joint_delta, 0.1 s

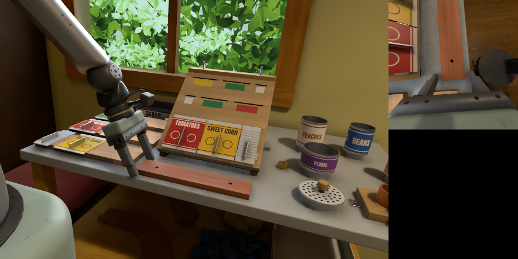R joints -51 60 -44 116 32 27 82, 472 27 16, 1 -41 -91, -100 -1 0, 75. Torso joints 576. Base. Camera -46 -257 326, 90 27 -34, 31 -95 6

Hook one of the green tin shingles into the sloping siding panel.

R496490493504496506499500 B500500500
